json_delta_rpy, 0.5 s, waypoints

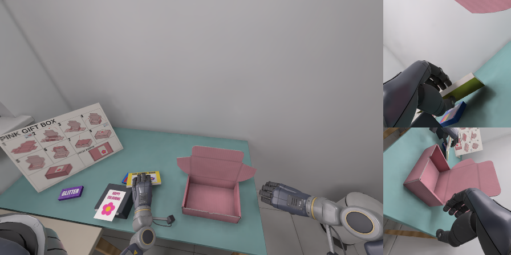R 402 -236 883, 50 0 -87, 15 98 9, 40, tips 15 20 125, 21 74 125, 4 74 125, -12 75 122, -28 77 109. L 434 284 793, 69 44 -57, -61 -8 -79, 21, tips 16 -32 123, 21 -67 125, 4 -67 125, -13 -70 122, -28 -72 109. Base. Camera 115 14 1448, 74 13 -66, 17 -99 0

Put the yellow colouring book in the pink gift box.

{"right": {"grip": 0.42, "thumb": {"thumb_x": 0.2, "thumb_y": 0.5, "thumb_z": 0.4}, "index": {"index_x": 0.0, "index_y": 0.8, "index_z": -0.1}, "ring": {"ring_x": -0.4, "ring_y": 0.1, "ring_z": -0.1}, "little": {"little_x": -0.3, "little_y": 0.7, "little_z": 0.0}}, "left": {"position": {"x": 0.0, "y": -0.2, "z": 0.2}, "grip": 0.17, "thumb": {"thumb_x": -0.3, "thumb_y": -0.1, "thumb_z": 1.5}, "index": {"index_x": 0.0, "index_y": 3.8, "index_z": 0.9}, "middle": {"middle_x": -0.1, "middle_y": 4.2, "middle_z": 1.0}, "ring": {"ring_x": 0.0, "ring_y": 5.0, "ring_z": 0.0}, "little": {"little_x": 0.0, "little_y": 5.0, "little_z": 0.0}}, "base": {"forward": -0.2, "left": 0.0, "turn_left": 0.0}}
